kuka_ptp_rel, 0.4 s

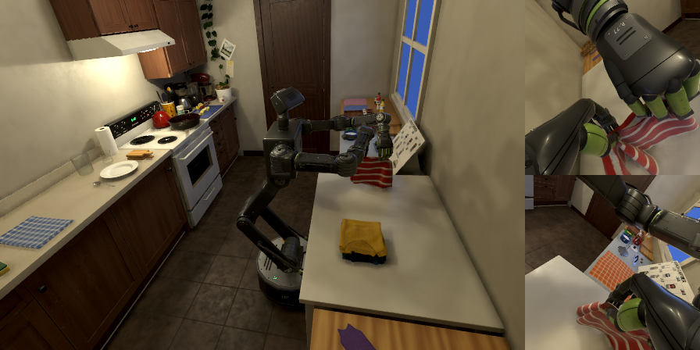R joints 92 14 -83 90 104 -62 -19, 426 104 1026, -2 1 -100, -4 100 1, 0, tips 16 43 122, 22 59 126, 5 58 124, -13 55 122, -28 56 109. L joints 81 32 -64 73 103 -83 -46, 548 115 1023, 0 0 -100, -7 100 0, 1, tips 17 -44 122, 22 -60 125, 4 -60 124, -13 -57 122, -28 -58 109. Torso joints 414. Base. Camera 335 -1423 1795, -27 83 -49, 96 25 -11

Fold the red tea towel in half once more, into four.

R: PTP_REL {A1 -1.47, A2 3.89, A3 -1.47, A4 9.84, A5 -3.99, A6 3.51, A7 6.12}
L: PTP_REL {A1 -1.89, A2 3.42, A3 -2.07, A4 10.69, A5 -1.37, A6 3.07, A7 6.56}
L: GRIP(0.0)
SET_torso({t1 -1.6})
